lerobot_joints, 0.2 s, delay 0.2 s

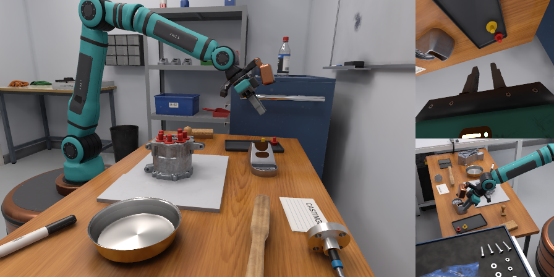R joints 8 12 101 -1 28 1, 882 -125 145, 62 -10 -78, 16 99 0, 27. Camera 835 -1044 287, -15 95 -27, 99 16 1
{"j1.pos": 8.5, "j2.pos": 11.7, "j3.pos": 101.1, "j4.pos": -1.1, "j5.pos": 28.4, "j6.pos": 1.2, "grip.pos": 25}

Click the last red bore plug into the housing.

{"j1.pos": 4.9, "j2.pos": 17.7, "j3.pos": 99.9, "j4.pos": -0.7, "j5.pos": 24.7, "j6.pos": 0.8, "grip.pos": 25}
